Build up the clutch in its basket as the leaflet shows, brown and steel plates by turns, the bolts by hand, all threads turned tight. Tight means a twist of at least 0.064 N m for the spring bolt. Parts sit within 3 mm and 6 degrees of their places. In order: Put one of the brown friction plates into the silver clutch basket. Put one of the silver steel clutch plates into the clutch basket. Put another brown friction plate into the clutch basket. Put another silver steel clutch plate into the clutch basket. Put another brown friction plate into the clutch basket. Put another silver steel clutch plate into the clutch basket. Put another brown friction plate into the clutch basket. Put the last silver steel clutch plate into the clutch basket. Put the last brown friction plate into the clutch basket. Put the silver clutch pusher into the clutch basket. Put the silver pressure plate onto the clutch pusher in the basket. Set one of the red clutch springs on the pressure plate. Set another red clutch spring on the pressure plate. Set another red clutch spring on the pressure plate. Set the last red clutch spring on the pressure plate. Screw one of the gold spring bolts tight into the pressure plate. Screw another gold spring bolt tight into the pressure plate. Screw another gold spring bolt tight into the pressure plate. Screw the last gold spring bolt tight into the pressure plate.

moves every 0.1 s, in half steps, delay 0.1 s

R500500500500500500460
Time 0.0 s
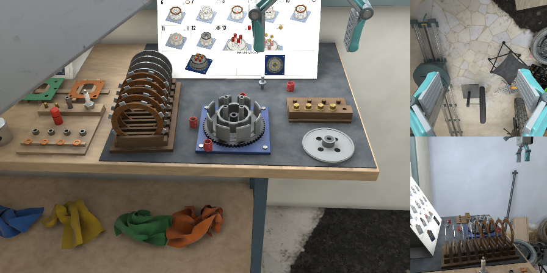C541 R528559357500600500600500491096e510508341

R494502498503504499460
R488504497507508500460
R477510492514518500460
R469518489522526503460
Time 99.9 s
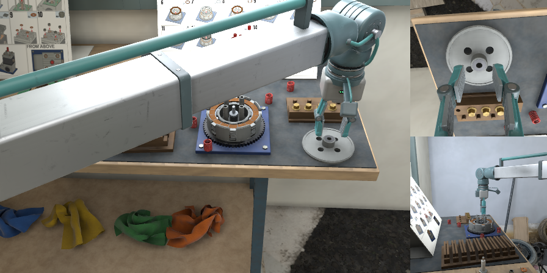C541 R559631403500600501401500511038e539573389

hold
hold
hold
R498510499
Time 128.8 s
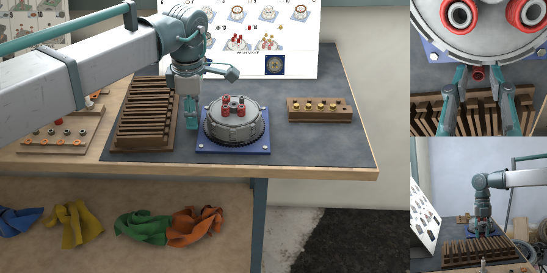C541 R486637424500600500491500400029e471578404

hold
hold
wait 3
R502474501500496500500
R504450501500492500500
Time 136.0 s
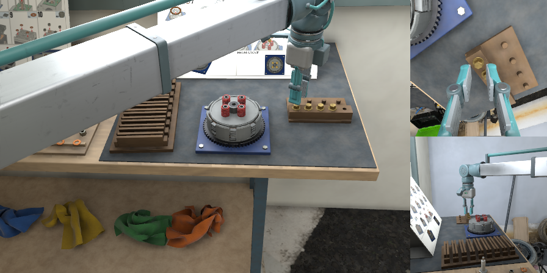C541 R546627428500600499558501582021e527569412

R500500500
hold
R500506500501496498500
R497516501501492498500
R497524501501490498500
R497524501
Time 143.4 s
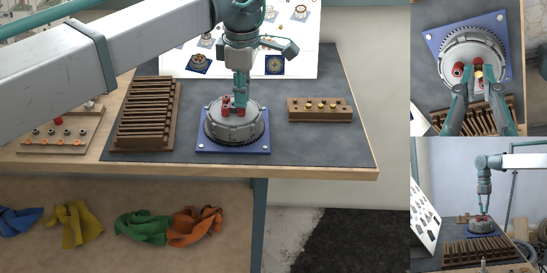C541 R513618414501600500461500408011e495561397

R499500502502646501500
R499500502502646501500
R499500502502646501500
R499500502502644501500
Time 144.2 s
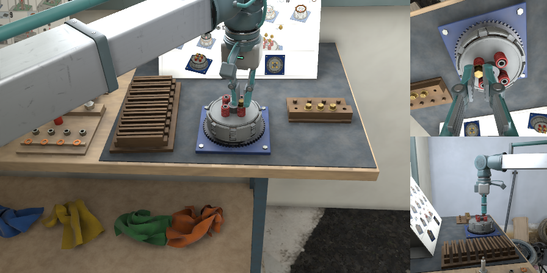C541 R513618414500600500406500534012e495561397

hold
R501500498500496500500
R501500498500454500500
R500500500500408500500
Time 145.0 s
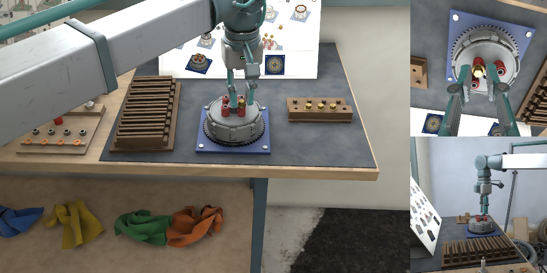C541 R513618414500600500404500474020e495561397

R500500500498352499500
R500500500498352499500
R500500500499354502500
R500500500499354502500
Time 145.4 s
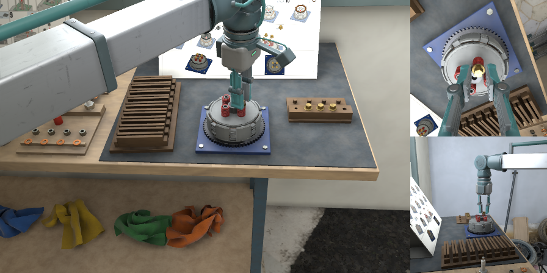C541 R513618414501600500455500411020e495561397

R500500500498354499500
R500500500498354499500
R500500500498352499500
R500500500498352499500
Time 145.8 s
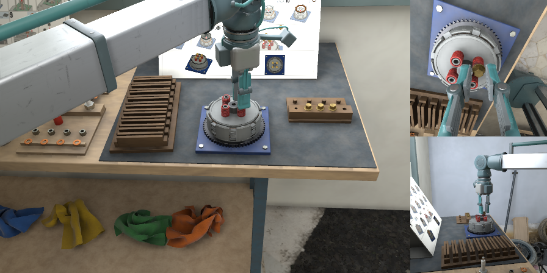C541 R513618414501600500536499407020e494561397

R501500498500352500500
R501500498500354500500
R500500500497354501500
R500500500498354499500
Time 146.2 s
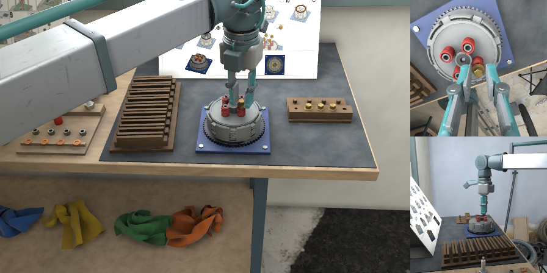C541 R513618414501600501593499464020e495561397

R499500502498352499500
R500500500500352500500
R500500500498352499500
R500500500498354499500
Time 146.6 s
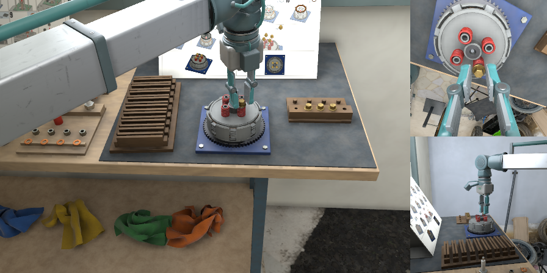C541 R513618414501600501589499546020e494561397

R500500500498354499500
R500500500497356501500
R500500500499374502500
R500500500500400500500
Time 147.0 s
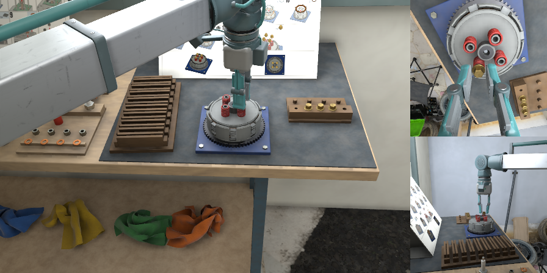C541 R513618414501600500527499596020e495561397

R500500500500438500500
hold
hold
R500500500500498500480
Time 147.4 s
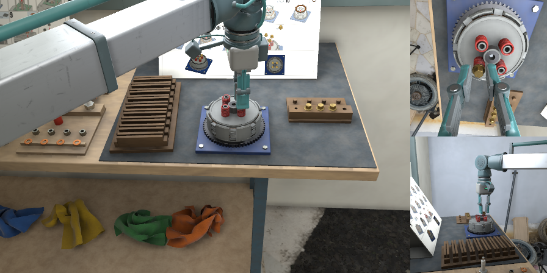C541 R513618414501600501491499600020e495561397

hold
hold
hold
hold
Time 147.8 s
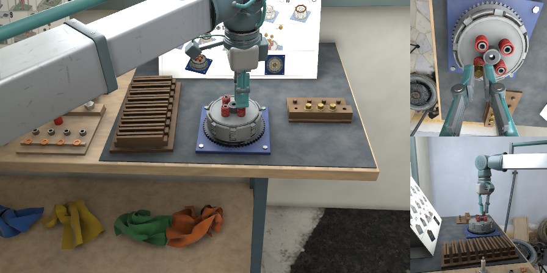C541 R513618414501600501491499600011e495561397

hold
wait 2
R500500500500546500500
R500500500500592500500
R500500500500632500500
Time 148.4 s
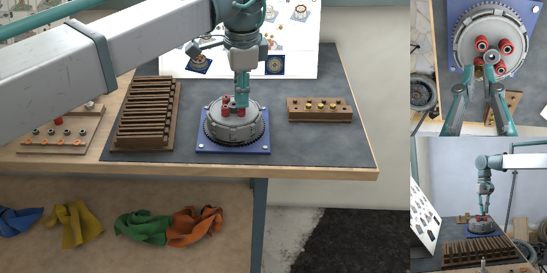C541 R513618414501600501495499600011e495561397

R500500500502644501500
R500500500502646501500
R500500500502646501500
R500500500502646501500
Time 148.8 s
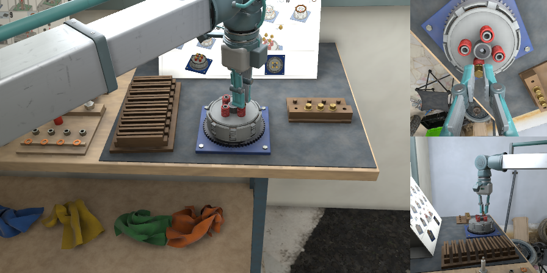C541 R513618414501600501566499575011e495561397

R500500500502648501500
R500500500502648501500
R500500500502648501500
R500500500501646503500
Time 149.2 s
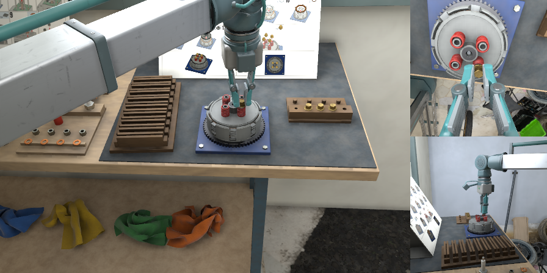C541 R513618414501600501600499502011e495561397

R500500500501646503500
R500500500501646503500
R500500500502648501500
R498500499500648500500
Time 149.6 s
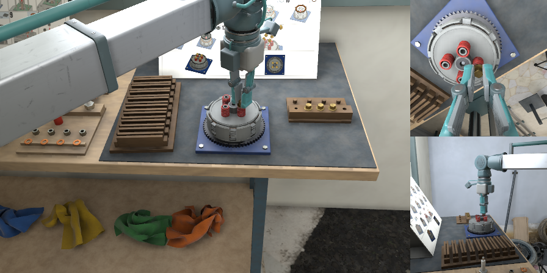C541 R513618414500600500569500427011e495561397

R498500499502648501500
R500500500502646501500
R500500500502646501500
R500500500502648501500
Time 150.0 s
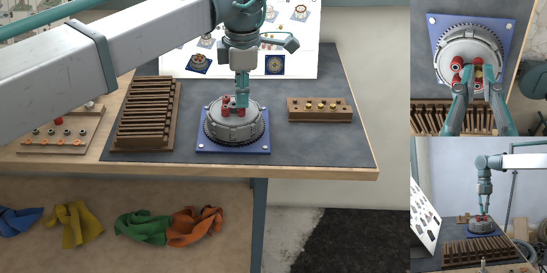C541 R513618414501600500492500400011e495561397

R500500500502648501500
R500500500502648501500
R499500502502646501500
R499500502502646501500
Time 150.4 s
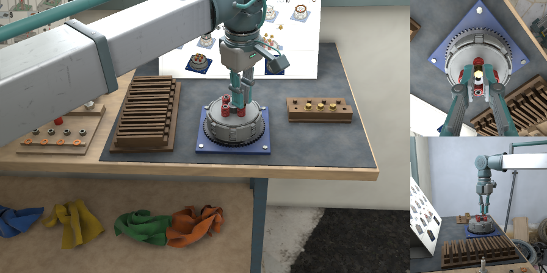C541 R513618414500600501420501440011e495561397

R499500502502644501500
R500500500502626501500
R500500500502600501510
R500500500500562500509
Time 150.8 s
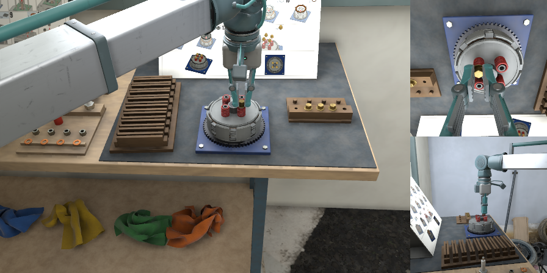C541 R513618414501600501401500516011e495561397

hold
R500500500500510500500
R500500500500494500500
R500500500500454500500
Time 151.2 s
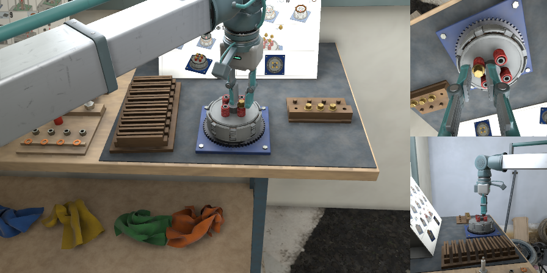C541 R513618414501600500409500542020e495561397

R500500500500408500500
R500500500500374500500
R500500500500358500500
R500500500498354499500
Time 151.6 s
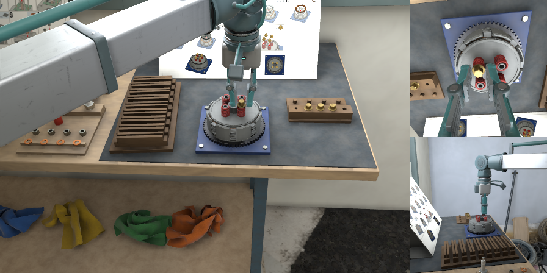C541 R513618414500600501400500504020e495561397

R500500500498354499500
R500500500498354499500
R500500500500354500500
R500500500500352500500
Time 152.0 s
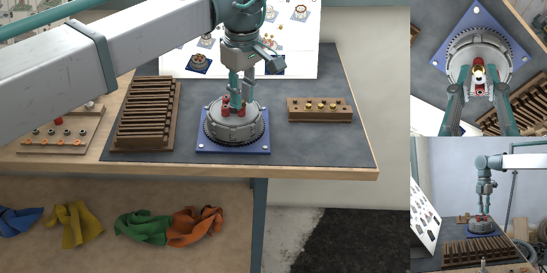C541 R513618414500600500430501429020e495561397

R500500500500352500500
R500500500498352499500
R500500500498354499500
R500500500498354499500
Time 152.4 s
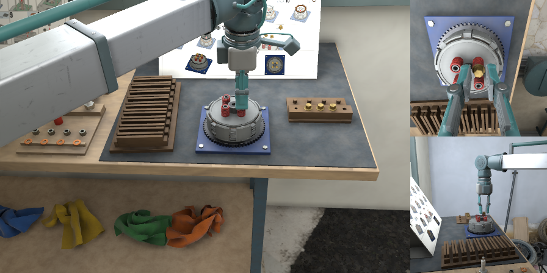C541 R513618414500600501506500400020e495561397

R500500500500354500500
R500500500500352500500
R500500500500352500500
R500500500500352500500
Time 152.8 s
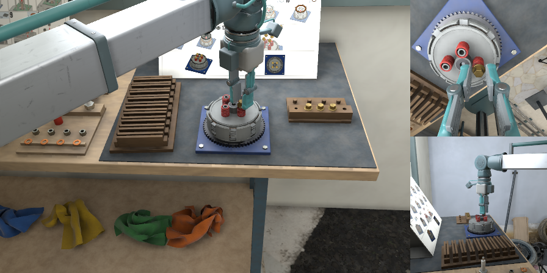C541 R513618414500600500578500437020e495561397

R500500500498354499500
R500500500498354499500
R500500500499354497500
R500500500500352500500
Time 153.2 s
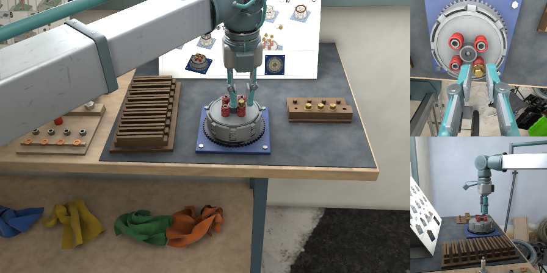C541 R513618414500600500599500516020e495561397

R500500500500352500500
R500500500500352500500
R500500500500356500500
R500500500500376500500
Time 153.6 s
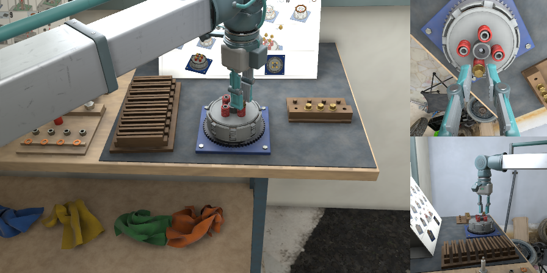C541 R513618414500600500554499584020e495561397

R500500500500400500500
R500500500500438500500
hold
hold
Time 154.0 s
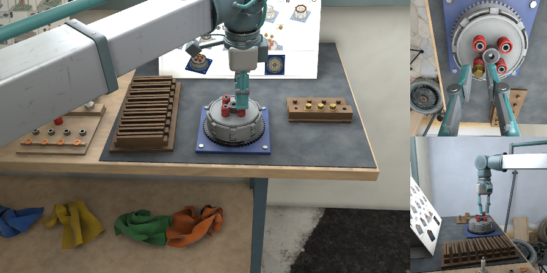C541 R513618414500600501495499600020e495561397

R500500500500498500480
hold
hold
hold
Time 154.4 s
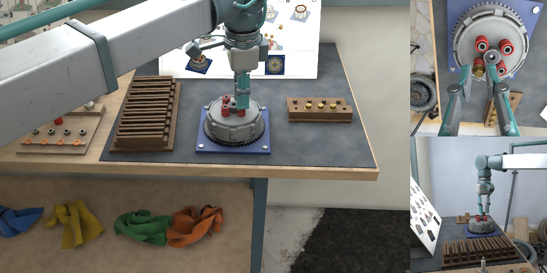C541 R513618414500600501491499600017e495561397

hold
hold
hold
hold
R500500500500546500500
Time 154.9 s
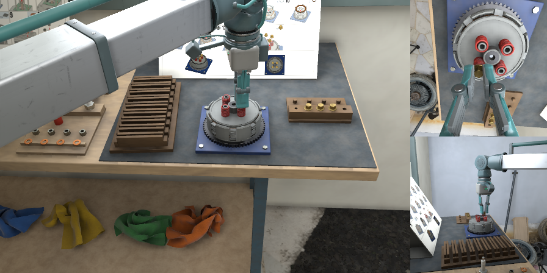C541 R513618414500600501491499600011e495561397

R500500500500592500500
R500500500500632500500
R500500500500644500500
R500500500500646500500
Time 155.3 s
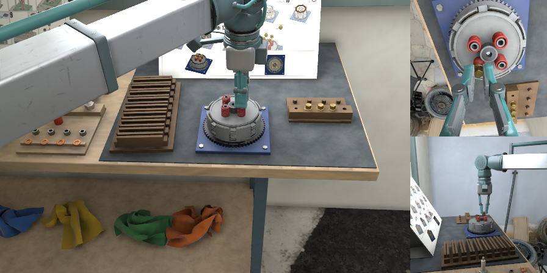C541 R513618414500600501530499595011e495561397

R500500500500646500500
R500500500499646502500
R500500500499648502500
R500500500499648502500
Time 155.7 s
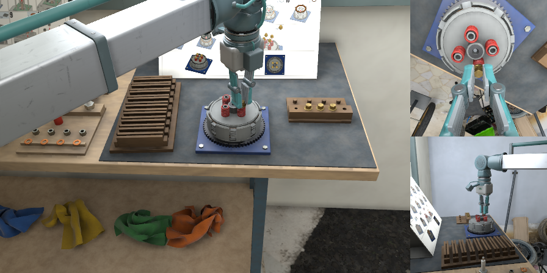C541 R513618414501600500591499542011e495561397

R500500500500648500500
R498500499500646500500
R498500499500646500500
R498500499501646503500
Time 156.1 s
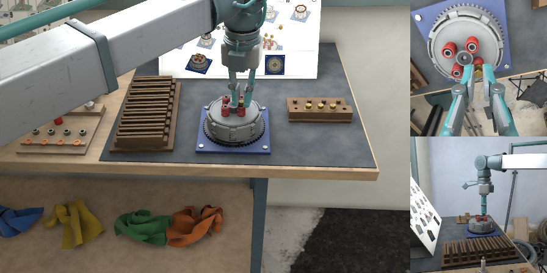C541 R513618414500600500592500461011e495561397

R498500499501648503500
R498500499502648501500
R498500499500648500500
R498500499500646500500
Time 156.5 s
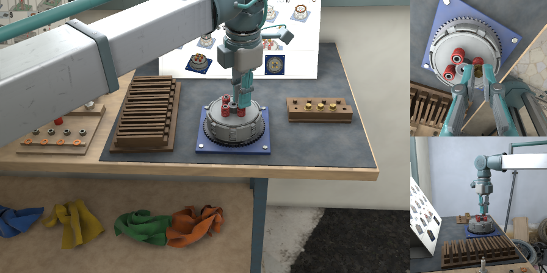C541 R513618414500600500533500406011e496561397

R498500499501646503500
R498500499502648501500
R499500502502648501500
R499500502500648500500
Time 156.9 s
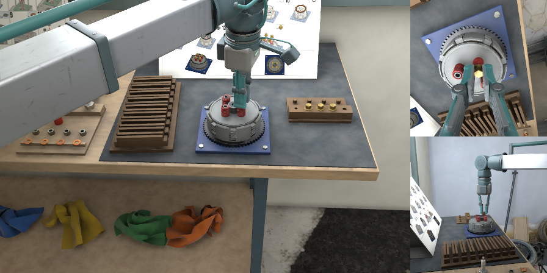C541 R513618414500600501452500412011e496561397

R499500502499646502500
R499500502501646503500
R500500500502644501500
R500500500502626501500
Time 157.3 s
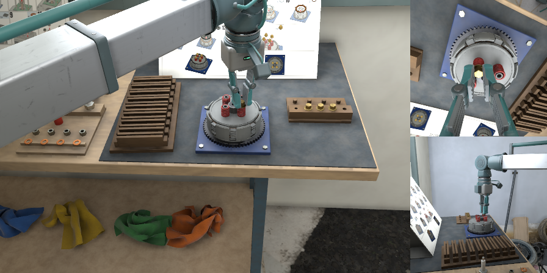C541 R513618414500600501403500477011e495561397

R500500500500600500510
R499500502500562500509
hold
hold
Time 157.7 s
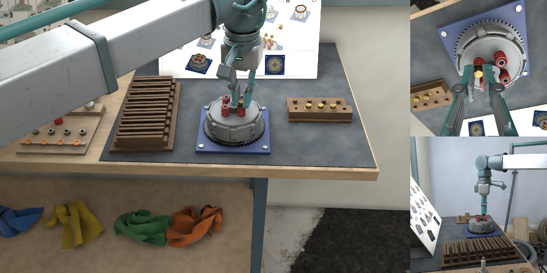C541 R513618414500600501407500538012e495561397

R500500500500494500500
R501500498500454500500
R501500498500410500500
R500500500500374500500
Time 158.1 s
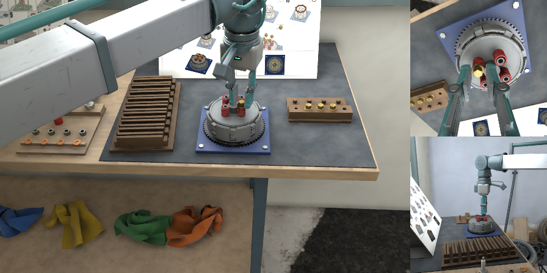C541 R513618414500600501407500536020e495561397

R500500500500358500500
R500500500500354500500
R500500500500352500500
R500500500500354500500
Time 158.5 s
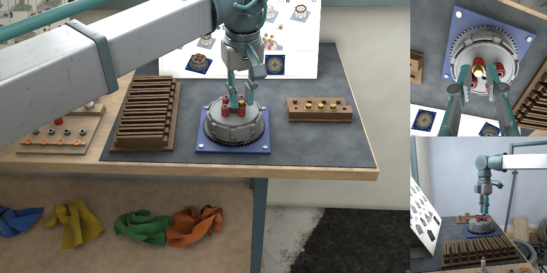C541 R513618414500600501407500463020e495561397

R500500500501354498500
R500500500501354498500
R500500500501352498500
R500500500498352499500
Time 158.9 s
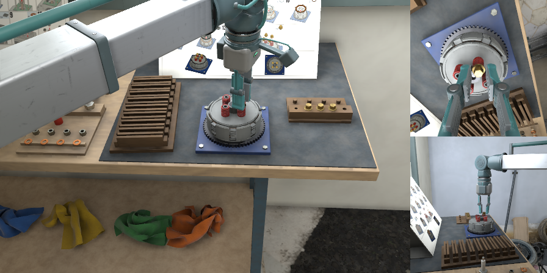C541 R513618414499600501464501407020e495561397

R500500500498352499500
R500500500500354500500
R500500500500354500500
R500500500500354500500
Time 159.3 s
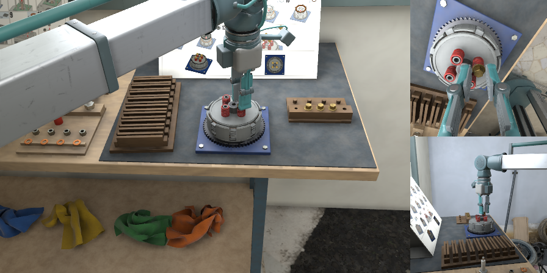C541 R513618414500600500546500411020e495561397

R500500500500352500500
R500500500500352500500
R500500500501352498500
R500500500501354498500
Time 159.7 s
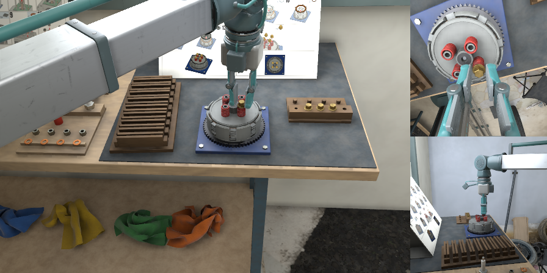C541 R513618414500600500597500474020e495561397

R500500500501354498500
R500500500500354500500
R500500500500352500500
R500500500500352500500
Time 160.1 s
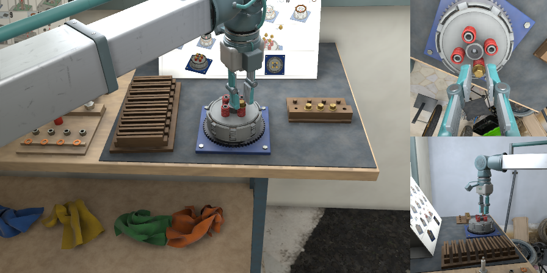C541 R513618414500600500584500554020e495561397

R500500500501356498500
R500500500501376498500
R500500500501400498500
R500500500500438500500
